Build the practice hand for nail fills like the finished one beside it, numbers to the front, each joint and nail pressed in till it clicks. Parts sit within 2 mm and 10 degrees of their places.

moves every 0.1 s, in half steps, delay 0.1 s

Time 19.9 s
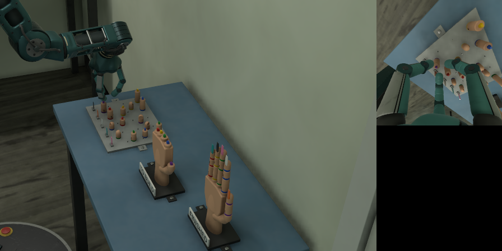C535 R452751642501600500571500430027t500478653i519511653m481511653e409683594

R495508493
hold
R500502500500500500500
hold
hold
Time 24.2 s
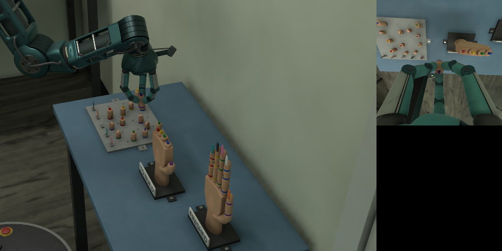C535 R489713577503600501484502401010t500487651i512507652m488507652e424677569

R561502396500536502500
R555512407500532502500
R547522420500526502500
R538530437500520500500
R527538456498514500500
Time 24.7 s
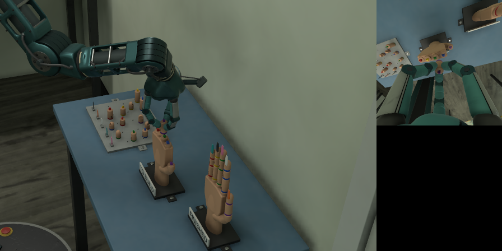C535 R504717550500600501454501411010t500487651i512507652m488507652e435668557

R516542474498510500500
R508542487500508500500
R503538496
R502528500
R500516502498500500500
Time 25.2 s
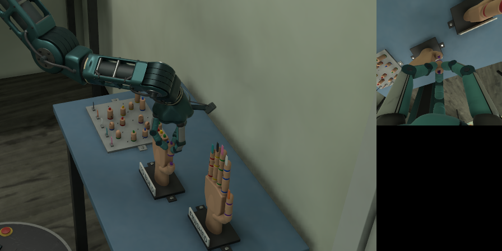C535 R507727546500600501449501414010t500487651i512507652m488507652e437666555

R500506502
Ri462479463m538479463
R500500500
hold
Rt500530478
Rm538478463
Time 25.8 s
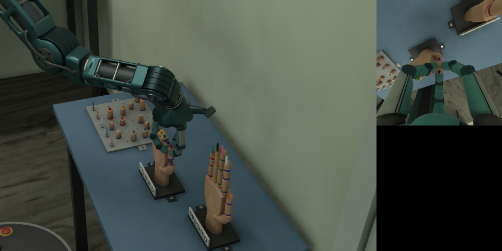C535 R507728546500600500449500414010t500487651i512507652m488507652e437666555

Ri462478463
Rt500531478i461478462m539478462
Rt500532477i460478460m540478460
R500502500500496500500
R502508500500490500500
R502510500498490502500
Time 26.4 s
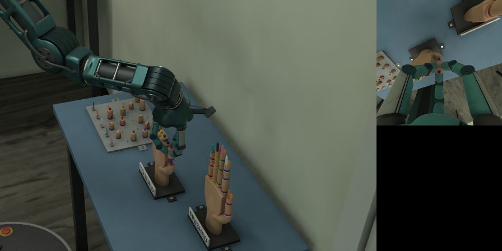C535 R507729546500600500452500412010t500487651i512507652m488507652e438665555

R502510502498492502500
R502510502
R500508500500498500500
R500508500
R498510502
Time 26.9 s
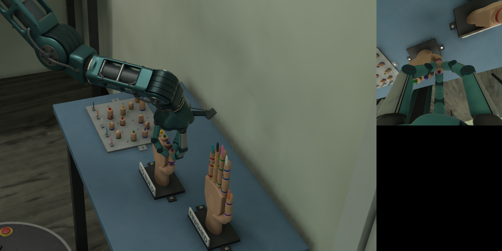C535 R507731546499600499456499410010t500487651i512507652m488507652e439663555

R498512502
R498516502
R497520504
R497530504i459477459m540477459
R497534504t500532476i459477457m541477458
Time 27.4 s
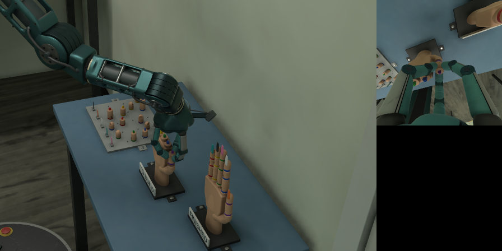C535 R507732546500600499455500411010t500487650i512507652m488507651e440662554

R498530502t500533474i459476456m541476457
R498520502t500534474
R498508502t500535472i458476453m542476454
R500502502t500537471i457475450m544475451
Rt500537470i456475449m544475450
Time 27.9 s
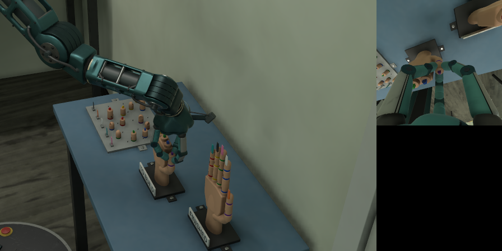C535 R507734546499600499455499411010t500487650i512507651m488507651e440663554

hold
hold
R498502502t500521487i473484479m527484479
R498500502t500500501i499500500m501500500
R498498502t500499500i501500500m499500500
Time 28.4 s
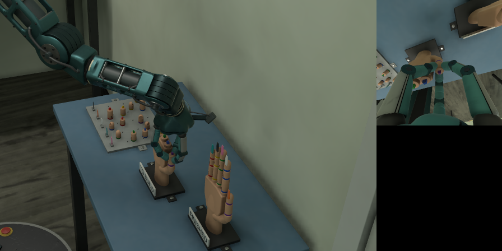C535 R507734546499600499455499411011t500487650i512507652m488507651e440663554

R498496502t500499500
R498490502t500498499i501500499m500500499
R497478504t500498499i501501499m499501499
R497464504500498500500t500497499i503501499m498501499
R495454507500496500500
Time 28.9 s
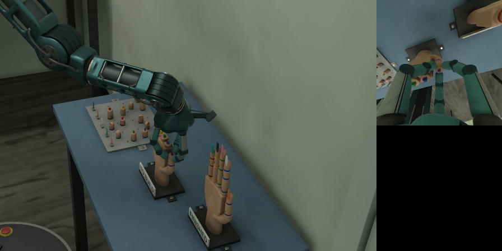C535 R507730546499600499455499411016t500484650i514508651m485509651e439664555

R489450519500494500500t500497500i503502500m498501500
R483450532500490500500t500498501i503502501m497502501
R471458554500484500500t500498502
R460468575500480500500t500498502i502501501
R447480591500476500500
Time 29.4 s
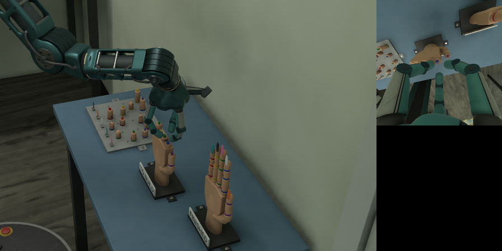C535 R502718555500600499465499406025t500479652i518511652m482510652e433671561

R440490602502474502500
R437502610502470502500t500499500
R439510610502468500500
R439520608502468500500
R439526608502468502500
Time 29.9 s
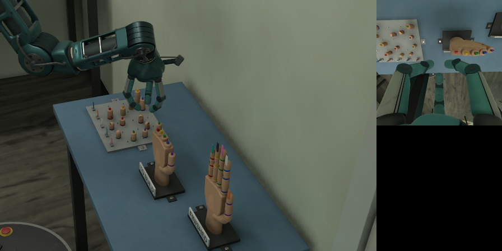C535 R485717584500600499492499400027t500478652i519511652m482511652e420680574

R441532606502466500500
R441538604502466500500
R442546602502468500500
R444552599502470500500
R450558587502472500500
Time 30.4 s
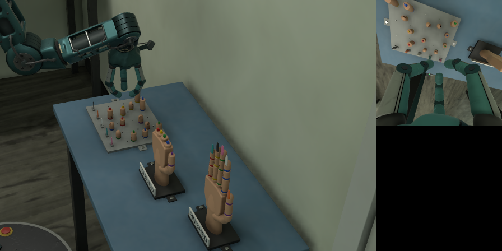C535 R468728613500600499523499403027t500478652i519511652m482511652e408684583

R456562576502474500500
R467562560502480500500
R475558545502484500500
R483552530502488500500
R489544519500490500500
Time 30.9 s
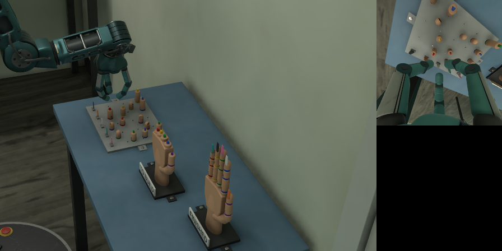C535 R458744630500600500542500409027t500478652i519511652m482511652e406685588

R494538511500492500500
R497532506
R500522502502498500500
R500510500
R500504500
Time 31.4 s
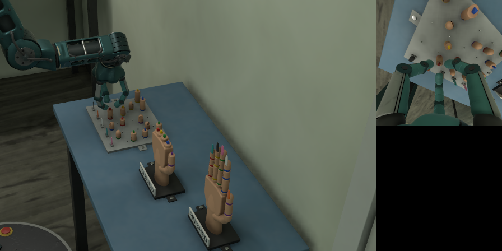C535 R457753632500600500547500412027t500478652i519511652m482511652e407684589

hold
hold
hold
hold
R500510500
R500520498500498498500
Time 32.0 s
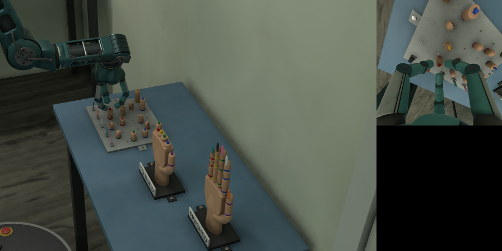C535 R457754633500600500547500412027t500478652i519511652m482511652e407684589

R500526498
R500524500
R500516500
R500510500
hold
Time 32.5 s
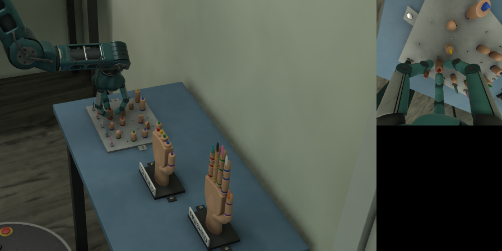C535 R457760632501600500548500412027t500478652i519511652m482511652e408684589

hold
R500500500
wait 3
Rt500505500i496498500m504498500
Rt500510500i492495500m508495500
Rt500510496i487492494m512493494
Rt500501500i499499500m501500500
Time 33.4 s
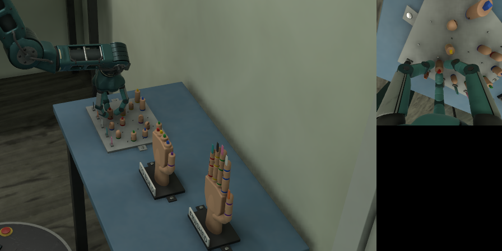C535 R457760632501600500548500412016t500484652i515508653m486508652e408684589

Rt500510495i487493493m512493493
Rt500526485i469482476m530483477
Rt500538471i456475454m543475455
Rt500539468i455474449m544475450
R500494500
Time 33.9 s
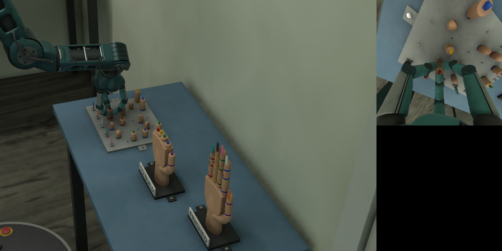C535 R457760632501600500548500412011t500487651i513507651m488507650e408684589

R500486500t500537470m543475451
R500474498500504500500
R503464496500510500500
R505456491500516502500
R511448479500524502500
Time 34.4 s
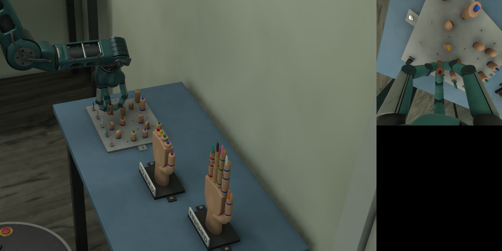C535 R458752631500600500541500409010t500488650i513507651m488507650e406685588

R522442465500534500500
R532438450500544500500
R541434433500554500500
R549436419498564500500
R556440410498572500500
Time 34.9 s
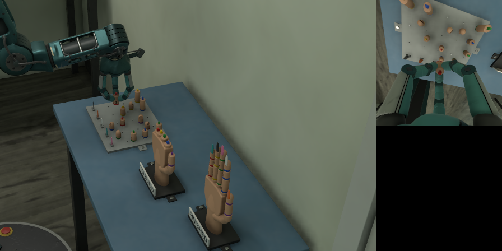C535 R466736618500600501503501400010t500488650i513507651m488507650e403686582

R559446406500576500500
R559454404500576500500
R559460404498574500500
R556466412498566500500
R551474419498556500500
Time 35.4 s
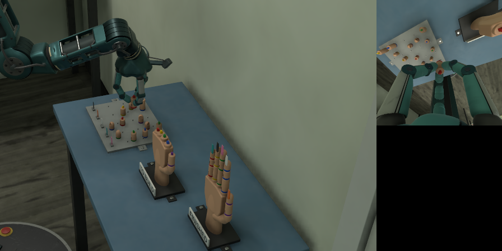C535 R482723592500600501438501422010t500488650i513507651m488507650e409685577

R545480428498548500500
R540486437498540500500
R533490446498530500500
R527494456498522500500
R522500465498518500500
